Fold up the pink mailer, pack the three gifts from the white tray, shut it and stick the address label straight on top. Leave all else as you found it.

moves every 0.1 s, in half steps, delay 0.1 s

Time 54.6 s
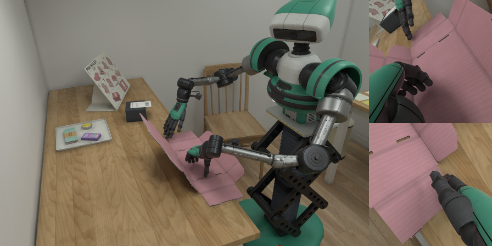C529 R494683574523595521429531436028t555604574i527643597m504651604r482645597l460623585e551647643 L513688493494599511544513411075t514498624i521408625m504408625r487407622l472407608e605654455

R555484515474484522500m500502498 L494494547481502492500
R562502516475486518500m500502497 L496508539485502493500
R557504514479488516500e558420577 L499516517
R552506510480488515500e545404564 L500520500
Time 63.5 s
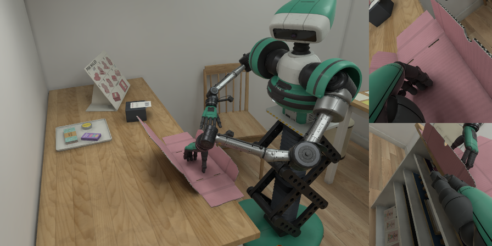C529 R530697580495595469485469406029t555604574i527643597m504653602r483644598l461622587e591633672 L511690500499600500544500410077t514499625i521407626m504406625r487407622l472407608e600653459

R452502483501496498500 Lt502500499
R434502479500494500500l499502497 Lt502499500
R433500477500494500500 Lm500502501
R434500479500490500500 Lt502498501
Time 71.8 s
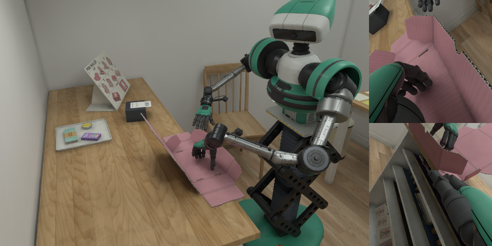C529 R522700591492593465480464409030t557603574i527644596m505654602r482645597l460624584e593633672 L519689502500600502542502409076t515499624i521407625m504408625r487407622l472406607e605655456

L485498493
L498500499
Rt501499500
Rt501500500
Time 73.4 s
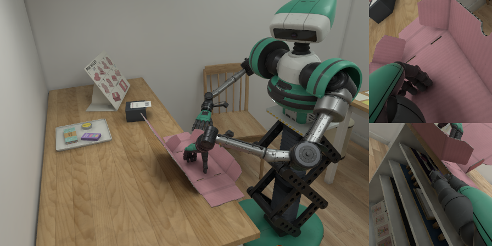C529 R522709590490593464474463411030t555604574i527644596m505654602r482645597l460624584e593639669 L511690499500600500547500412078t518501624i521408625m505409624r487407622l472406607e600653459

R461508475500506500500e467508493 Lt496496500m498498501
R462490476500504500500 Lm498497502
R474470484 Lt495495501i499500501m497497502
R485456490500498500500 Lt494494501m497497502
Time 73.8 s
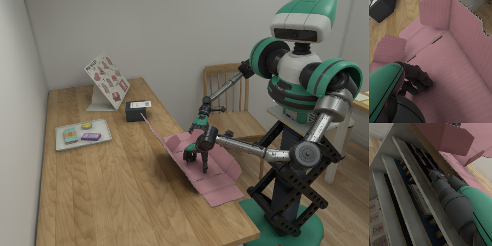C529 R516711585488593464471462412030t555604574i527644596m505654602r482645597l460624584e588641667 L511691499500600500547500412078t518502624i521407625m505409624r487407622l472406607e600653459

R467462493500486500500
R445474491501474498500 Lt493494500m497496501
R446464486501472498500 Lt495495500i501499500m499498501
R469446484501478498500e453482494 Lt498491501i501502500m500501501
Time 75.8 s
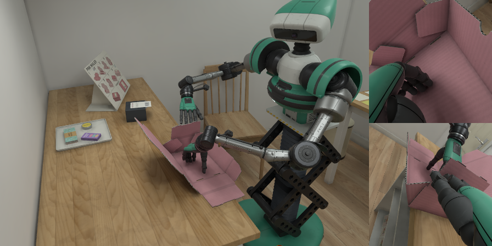C529 R503675562502597476509476403031t555604574i527644596m505655600r482645597l460624584e556641653 L511690499500600500548500412075t517499625i521408626m504409625r487407622l472406607e599653459

R467434475517484504500m500500501 Lt498489500i500504500m500501500
R472434471517486504500 Lt498492501
R484440460517486504500m500499501e445474444 Lt498494501i500503501m500500501
R495450454516488503500m500498502 L503524497t498495501i500502501
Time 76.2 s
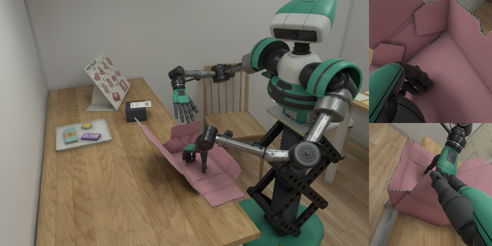C529 R497662557502599487521487403031t555604574i527644596m505656600r482645597l460624584e544640642 L511690499500600499548500412075t517499624i521407625m504409624r487407622l472406607e599653459

R500470466512492502500 L503514497501502498500t498496500m500499501
R497488485 L503500497503502500500t498496500i500502500
L503488497t498492500i500504500m501501500
L503470497503500503500
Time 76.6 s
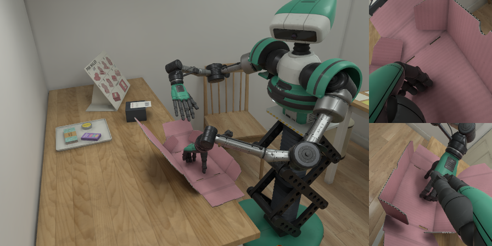C529 R496655551502600495527495404030t555604574i527644596m505654602r482645597l460624584e538636634 L511690498500600500547500412074t517497625i521408626m503408625r487407622l472406607e600653459

L508434491502498501500t500504500i500498500m500499500
L518410481500494500500
R503500500 L528408461500490500500
L536428439503488503500
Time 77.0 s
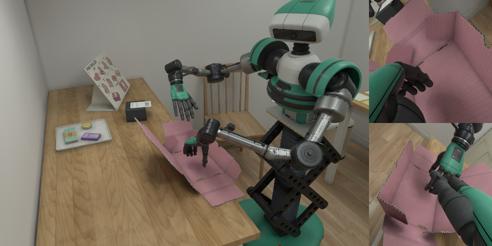C529 R496655551502600495527495404030t555604574i527644596m505654602r482645597l460624584e538636634 L512679497499600501549501413073t515496625i521409626m504408625r487407622l472406607e600650456

L542460415509486505500
L547486404512484507500
L549500395514482509500
L551502396514482509500
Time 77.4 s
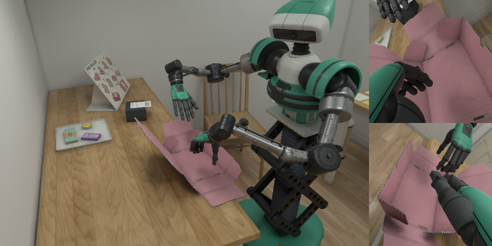C529 R496655551502600495527495404030t555604574i527644596m505654602r482645597l460624584e538636634 L520669482495600506557507418075t515498625i521408626m504408625r487407622l472406607e612649447

L554506399512482507500e592488468
L560512407512482507500
L575526427512482507500
L588544451509482508500
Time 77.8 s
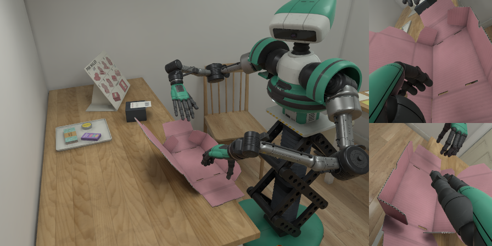C529 R496655551502600495527495404030t555604574i527644596m505654602r482645597l460624584e538636634 L531669462487598513566518427075t515498625i521408626m504408625r487407622l472406607e631647440

L594554472508484506500
L594556485508484506500
L594558490506484505500
L591558491506484505500
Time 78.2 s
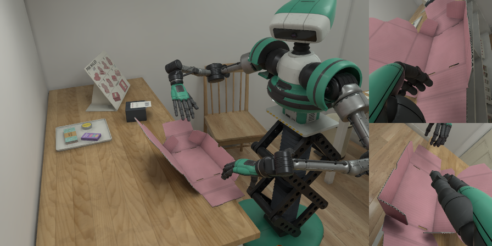C529 R496655551502600495527495404030t555604574i527644596m505654602r482645597l460624584e538636634 L549679455479596518573527437075t515498625i521408626m504408625r487407622l472406607e656644440

L566542493
L531520497503496500500
hold
hold
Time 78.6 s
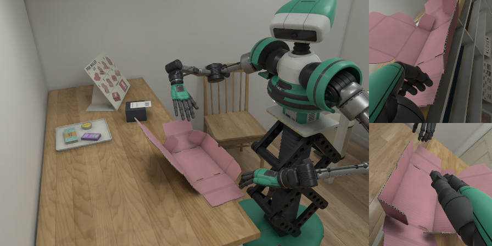C529 R496655551502600495527495404030t555604574i527644596m505654602r482645597l460624584e538636634 L561686454475595519576531443075t515498625i521408626m504408625r487407622l472406607e671645448

L500502500498500499500
hold
hold
Rt502499501i500499502l500501498
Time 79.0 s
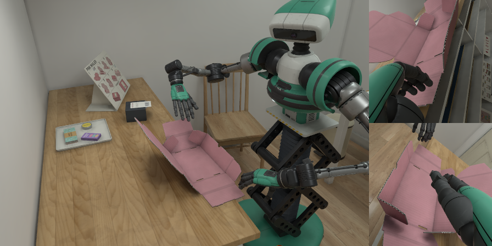C529 R496655551502600495527495404030t555604574i527644596m505654602r482645597l460624584e538636634 L561687454475595518576531443075t515498625i521408626m504408625r487407622l472406607e671645447

Rt516486509i499492509m499495505r500499501
Rt522459527i496480519m499482515r502491509l501499501
Rt505430542i495472521m499466520r503483514l505493508
Rt465413542i496473517m500465517r504472519l508490510
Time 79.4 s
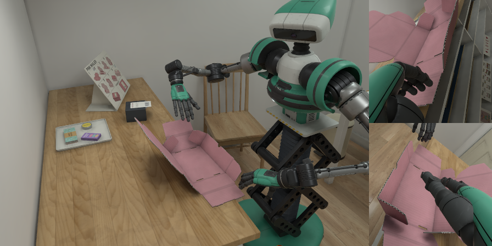C529 R496655551502600495527495404037t571589584i525635606m504646609r483642600l460622586e538636634 L561687454475595518576531443075t515498625i521408626m504408625r487407622l472406607e671645447

Rt445425523i498482509m500476508r504471515l510485512
Rt456455506m500486503
Rt478477497l503495504
Rr500498501
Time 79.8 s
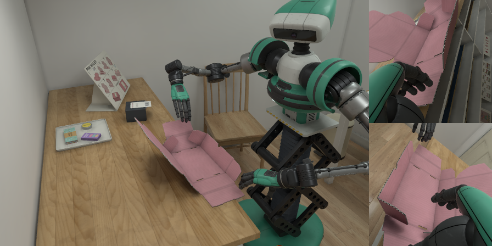C529 R496655551502600495527495404096t527496625i521607624m504610625r488609621l471604602e538636634 L561687454475595518576531443075t515498625i521408626m504408625r487407622l472406607e671645447

Rt493496499 Lt501500500i500499499
Lt523487501i501488497m500494501r500499500
Lt549461491i503471490m500479500r499488498l498496498
Lt554436473i504465484m500460492r498474495l494487493
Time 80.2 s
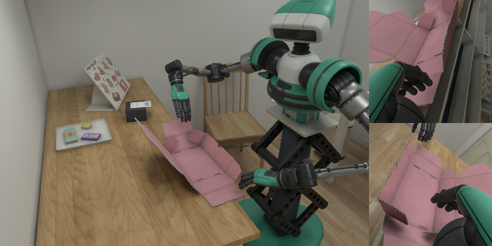C529 R496655551502600495527495404096t516487623i521606624m504607626r488607621l472604602e538636634 L561687454475595518576531443075t522496626i521405625m504406626r487407622l472406607e671645447

Lt527424457i504466478m501455483r496459483l491481488
Lt493435458i503478483m501464479r496464479l491478482
Li502488489r498483488l494486487
Lt489485489i501495494m500492491r499491492
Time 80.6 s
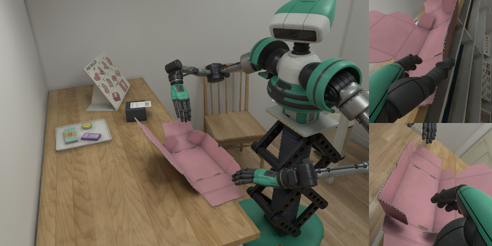C529 R496655551502600495527495404096t515487623i521606624m504607626r488607622l472604602e538636634 L561687454475595518576531443040t572413585i526362603m504355610r483365607l463386595e671645447

Lt494495497r500495495l499496496
R502502486t500506502i500492502m500496500r500496500l500498501 L510502506t495497500
R508510447502496501500t500511502i500491502m500490500r500490500l500494504 L545512527500496500500t495498501r500498498
R515516408504494501500t500513501i500493501m500489500r500488500l500492504 L577522549500492500500t497499500
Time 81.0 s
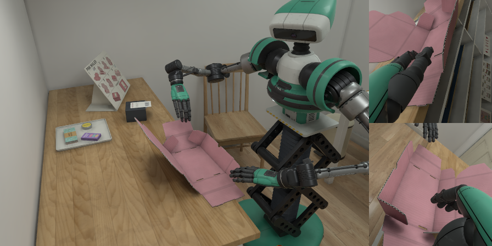C529 R496655550502600495527495404096t515488623i521604625m504606626r488606622l472604603e538636633 L562687454475595518576531443030t558397574i527357597m505347602r483356598l460377586e672645448

R519520388506492502500t499504500i500496500m500490500r500495500l501493503 L585528564500490500500t501500500
R519522390505492504500t499502500i500497500m500496500r500495500 L567534572500490500500t501500500
R516534404503492503500t500502500i500497500m500497500r500497500 L527542586t499500500
R512546424t500501500i500501500m500500499l499502499 L497540584501496498500t501500500
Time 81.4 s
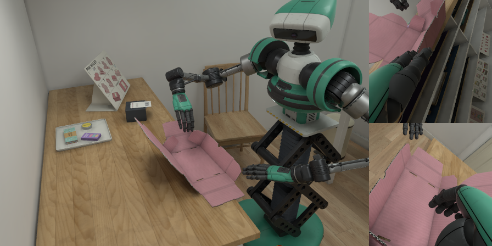C529 R499659530501600498532498405081t515499625i521595626m504593626r488596622l473592608e533638617 L576692466474595517579531448029t557397574i527357597m505347602r483355597l461377585e687646463

R507552451500498500500t501512501i500495501m500496500 L488524555t499500500
R505552473t500501500i500498500m500499500
R503550487t500508500i500496500m500497500
R505548491t500494499i500504499m500502500
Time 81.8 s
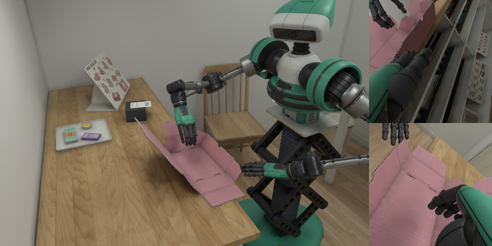C529 R501669519501600500534499406070t515506625i521592626m504591625r488593622l473591609e533641609 L576698478474595517581531449029t555396574i527357597m505347602r483355597l461377585e688647465

R502550494497500500500t500496499i500501499
R502550494t500495499m500502500
R502550494
R502548494 L500500500
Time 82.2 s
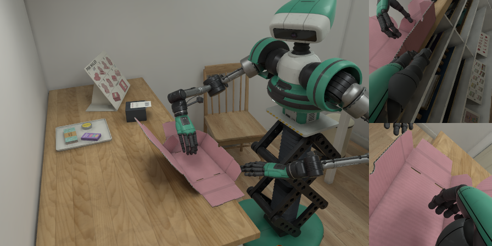C529 R502679517501600498534498406075t515502624i521592625m504592625r488593622l473591609e536645608 L576698478474595517581531449029t555396574i527357597m505347602r483355597l461377585e688647465

R501544496
R503542497502500501500
R500540500503500503500
R500536500503500503500 L493500496
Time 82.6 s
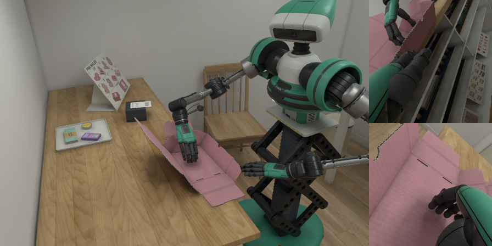C529 R502688516501600499534499406076t515502624i521592625m504592625r488593622l473591609e537648607 L576698478474595517581531449029t555396574i527357597m505347602r483355597l461377585e688647465

R500528503504500501500 L473500485500502500500
L451502472500506500500
L437502466500508500500
R499528504m499502502 L435500466500510500500r499499499
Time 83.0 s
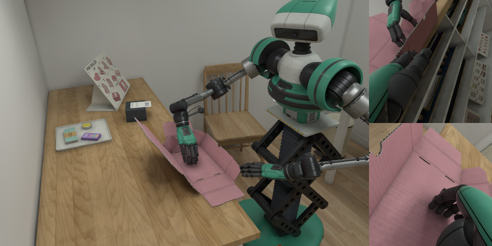C529 R502689516499600498534499406076t515501624i521592625m504591624r488593622l473591609e538648606 L572698475474595517580531448029t555396574i527357597m505347602r483355597l461377585e683649461

Rt500501501i500501501 L438498469500512500500
Rm499503502 L436496470500516500500r498499498
L434496473500520500500r498500500
Rm499504502 L431496476498524499500m500499500
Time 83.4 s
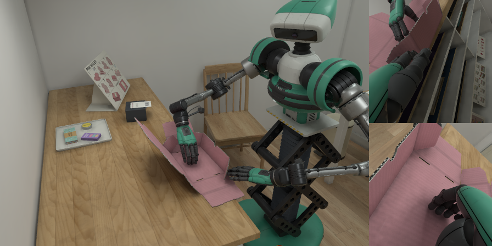C529 R502689516499600498534498406075t515501625i521591626m504591625r488593622l473591609e538648606 L560698469476595519575531441029t555396574i527357597m505347602r483354597l461377585e669653453

Ri501502500 L432494482495526496500r500501501
Rt500499500i501503500 L431490489491526492500m498499500
Rt500505501i501500500m499501501 L431488495488528490500
Rt500511500i500496500m500498500 L434488504485530487500
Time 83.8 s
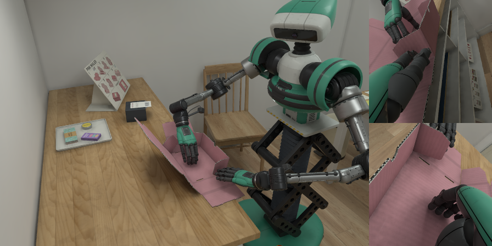C529 R502689516499600498534498406075t515501625i521592626m504591625r488593622l473591609e538648606 L547697465482596519564526428029t555396574i527357597m505346602r482355598l461377585e650655447

Rt501519500i500492500m500496500 L436488517482528487500m499503502
Rt501523499i499489500m500495500 L439490529478524486500m500503503
Rt501520500i499490501m500496501 L445492540476518485500m500501500
Rt500513500i500492501m500498501 L454494542478514489500m501497497
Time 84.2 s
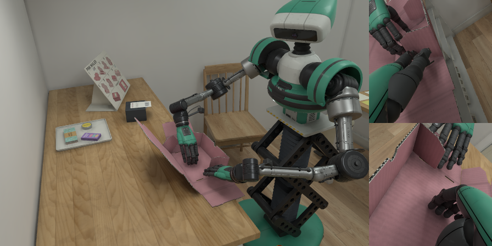C529 R502689515499600499534499406072t515504625i521592626m505590625r488593622l473591609e538648606 L536694467494599510550511414028t555396574i527357597m503349605r482355597l461377585e629655446

Rt500506500i500495500m500500501 L473498529487508494500
Rt500502500i500497500 L488500511
Rt500499500i500498500m499501500
Rt500498500i500499500 Li501500500
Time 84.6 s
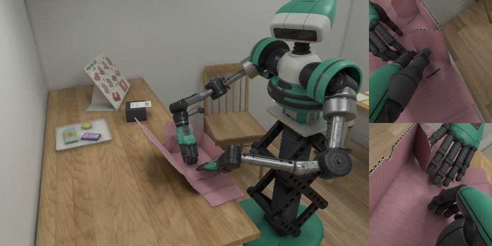C529 R502689515499600499534499406067t515508625i521591626m505590625r488593622l473591609e537648606 L530694472500600500545500411029t555396574i526357597m504346602r482355597l461377585e620654448

Rt500497500i499500500 Li501500501
Ri500501500m500502501
Rt500496500
hold
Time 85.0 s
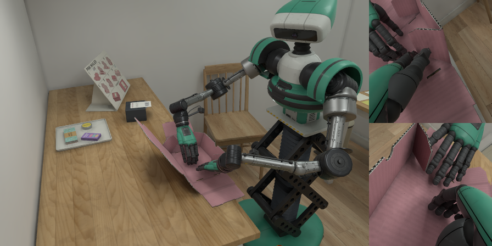C529 R502689515499600499534499406068t515507625i521590625m504590625r488593622l473591608e537648606 L530694472500600500545500411030t555396574i527357597m504346602r482355597l461377585e620654448

hold
Rt500495500 L494504500i500499499
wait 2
L496502499i500501501
hold
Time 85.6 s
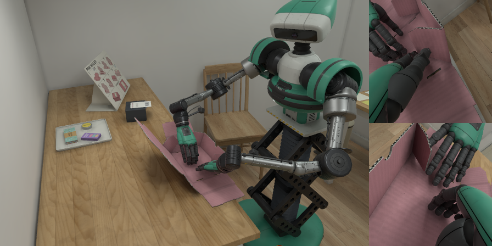C529 R502689515499600499534499406068t515507625i521590625m505589625r488593622l473591608e538648606 L530694473500600500545500411030t555396574i527356597m504346602r482355597l461377585e619654448

Ri500502500
Li501499498
L503502487503498500500
L521502453507492504500
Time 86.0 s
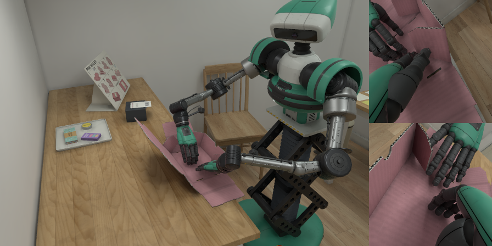C529 R502689515499600499534499406068t515507625i521590625m505589625r488593622l473591608e538648606 L530694472500600500545500411029t555396574i526357597m504346602r482355597l461377585e619654448

L540502418515486507500
L548504402519482511500i501500501
L542506400521478512500i500500501
L527510400518474513500
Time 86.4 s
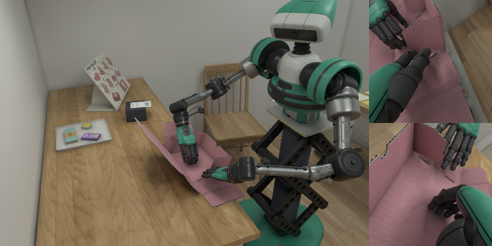C529 R502689515499600499534499406068t515507625i521590625m505590625r488593622l473591608e538648606 L537694460494599509552510415030t555396574i527356596m504346602r482355597l461377585e630653445

L502514408517474511500
L461518423515476510500
L425520440512478507500
L405522454508480506500
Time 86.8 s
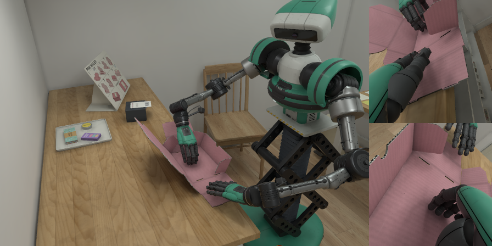C529 R502689515499600499534499406068t515507625i521590625m504589625r488593622l473591608e538648606 L537696442483597519564526428030t555396574i527356597m504346602r482355597l461377585e634654445

L400520476503482505500
L403512510500488503500
L423506539
L473500548497502500500
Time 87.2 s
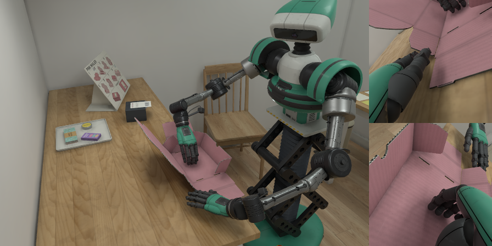C529 R502689515499600499534499406068t515507625i521590625m505589625r488593622l473591608e538648606 L519699436477595521571531437030t555396574i527356597m504346602r482355597l461377585e617653449

L522498545497506500500
L549496538500510500500i500503503
L549494541500516500500e554508488
Re499502504 L545492543498522499500i500502501
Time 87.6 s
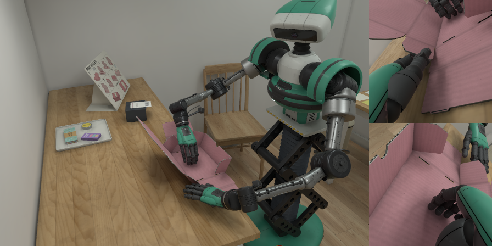C529 R502689515499600499534499406068t515507625i521590625m505589625r488593622l473591608e538648606 L520698446477595521569531435029t555396574i526357598m504346602r482355597l461377585e621656450

L541488545495526496500i501499498
L534484550491528489500i502497496
L522484555483526486500i503497496
L502486559479524485500i501498498
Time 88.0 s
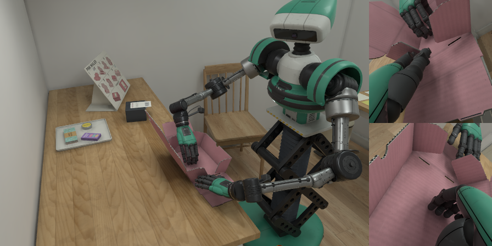C529 R502689515499600499534499406068t515507625i521590625m505589625r488593622l473591608e537647606 L529696455483596520558526423029t555396574i526358598m503347602r482355597l461377585e627656447

L485488561477520484500i500499500
L476492563474512484500m501500499
L475494558476506485500
L483498536t501500500
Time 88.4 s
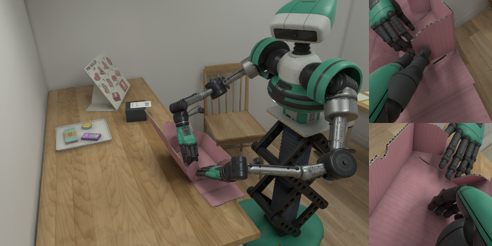C529 R502689515499600499534499406068t515507625i521590625m504589625r488593622l473591608e537647606 L529694466496600506549507413030t555396574i527356596m504347602r482355598l461377585e621654447

L493500512
L497502500500500500500t499499500
Lt500499500m500500501
hold
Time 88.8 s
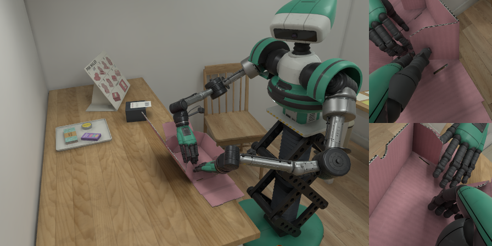C529 R502689515499600499534499406068t515507625i521590625m504589625r488593622l473591608e537647606 L528693471500600500549500413030t556396575i527356597m505347601r482355598l461377585e618654448

Lt501500499
Lt499499500
L512504476504496501500t499499500
L533506442512492505500t499500500
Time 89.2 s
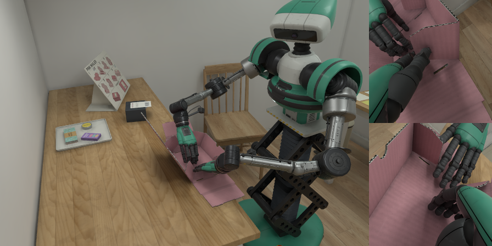C529 R502689515499600499534499406068t515507625i521590625m504589625r488593622l473591608e537647606 L527693471500600500548500413029t556396574i527356597m505347602r482355598l461377585e618654448

L553506422518486510500t499500500i500499499r501500500
L564508423518482513500t501501500i501499499
L568506434518476513500t501500500i501500500r500500499
L571504447517472511500i500500499r499500500
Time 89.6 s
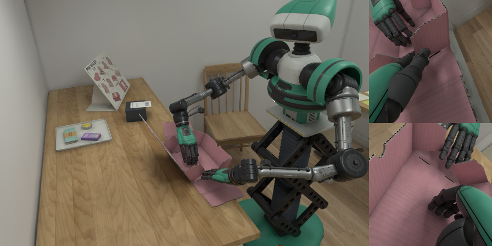C529 R502689515499600499534499406068t515507625i521590625m505589625r488593622l473591608e537647606 L537694459493599510555512418030t555396574i527355596m505347602r483355598l461377585e632653444

L575510469515472510500
L583516491512470510500i500501501
L589520512511470509500t501500500
L592524525508472509500
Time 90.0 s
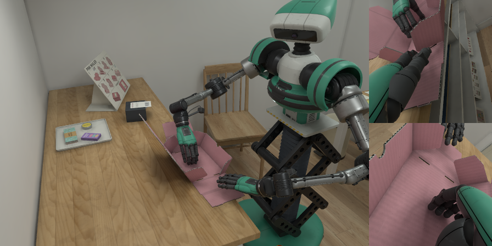C529 R502689515499600499534499406068t515507625i521590626m505589625r488593622l473591608e537647606 L552695452481597518568526432030t556396574i527356595m505347602r482355597l461377585e655650444

L591526532508472509500t499500500
L590526533508472506500t497499500
L568534525506476505500
L536546517503484503500t499500500e540506549
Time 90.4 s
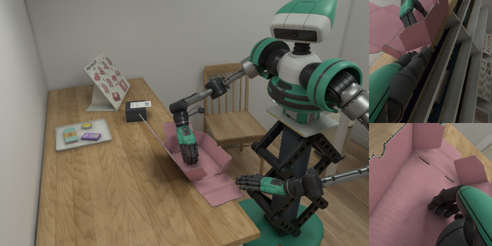C529 R502689515499600499534499406068t515507625i521590625m504589625r488593622l473591608e537647606 L570699459471594519578535448029t556396574i527357597m505347602r482355597l461377585e680648456

L511554512502490501500
L504554511501494498500
L494546508500494500500
L480536502500496500500
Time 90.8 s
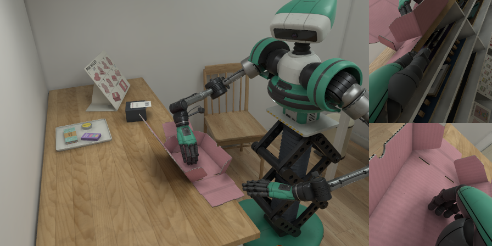C529 R502689515499600499534499406068t515507625i521590625m505589625r488593622l473591608e537647606 L575709462468593518582537456029t555396574i527357597m505347602r482355597l461377585e685650465

L465524492500496500500
L453510484
L452496483
L455484485
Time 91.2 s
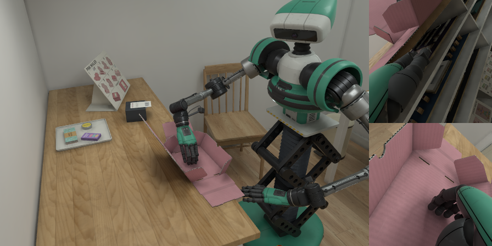C529 R502689515499600499534499406068t515507625i521590625m504589625r488593622l473591608e537647606 L570714461467593517583537458029t555396574i527357597m505347602r482355597l461377585e680655464

L469470490
L484458497
L485452496502508501500
L478454489502518501500
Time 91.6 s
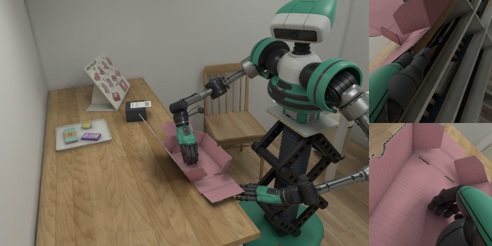C529 R502689515499600499534499406068t515507625i521590625m504589625r488593622l473591608e537647606 L564709459467593516583537458029t555396574i527357597m505347602r483356598l461377585e676654460

L474450491500522500500
L476444501498518496500e475476458
L477440512497516495500i499498498e478470458
L478442520496514492500e475470458
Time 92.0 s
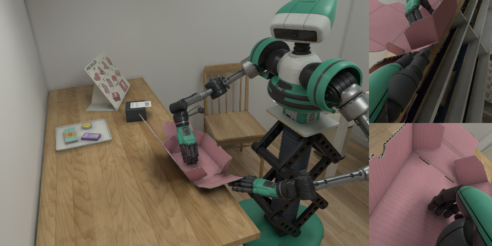C529 R502689515499600499534499406068t515507625i521590626m505589625r488593622l473591608e537647606 L560698458470593520577536448028t555396574i527358599m505347603r482355598l461377585e672651453

L474448531496512492500m499499498e473474464
L473454538495508493500i500498497m499498497
L473460545495504493500m500499498
L473468551495502493500i501499498m500499498
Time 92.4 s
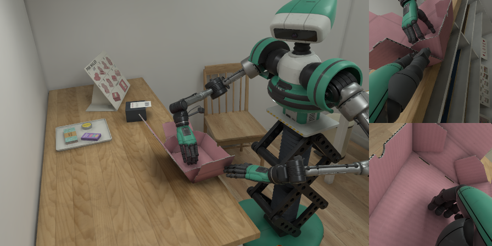C529 R502689515499600499534499406068t515507625i521590625m505589625r488593622l473591608e537647606 L556688463477595519574530440028t555396574i526357598m504347602r482355598l461377585e666646445

L479480540497500495500i501498497m501499498
L488492521m501500499
Li501499498m501500500
Li501500499
